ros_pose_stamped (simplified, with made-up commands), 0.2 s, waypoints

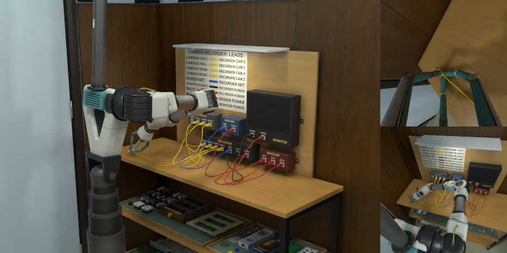R 421 365 18, -2 71 -70, 3 -70 -71, 8, tips 0 -14 200, 8 3 199, -8 3 199. Base. Camera -1025 -1635 717, 66 71 -23, 73 -68 -1
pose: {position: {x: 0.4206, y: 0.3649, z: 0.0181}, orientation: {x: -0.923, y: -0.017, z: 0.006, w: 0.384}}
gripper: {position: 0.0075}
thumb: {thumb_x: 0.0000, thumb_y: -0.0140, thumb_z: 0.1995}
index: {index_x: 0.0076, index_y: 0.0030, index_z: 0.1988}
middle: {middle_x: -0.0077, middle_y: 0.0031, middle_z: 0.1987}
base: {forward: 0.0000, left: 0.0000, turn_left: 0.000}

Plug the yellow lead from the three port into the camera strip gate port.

pose: {position: {x: 0.4164, y: 0.3602, z: 0.0554}, orientation: {x: -0.923, y: 0.014, z: -0.006, w: 0.385}}
gripper: {position: 0.0000}
thumb: {thumb_x: 0.0000, thumb_y: -0.0134, thumb_z: 0.1993}
index: {index_x: -0.0004, index_y: 0.0024, index_z: 0.1962}
middle: {middle_x: 0.0001, middle_y: 0.0017, middle_z: 0.1960}
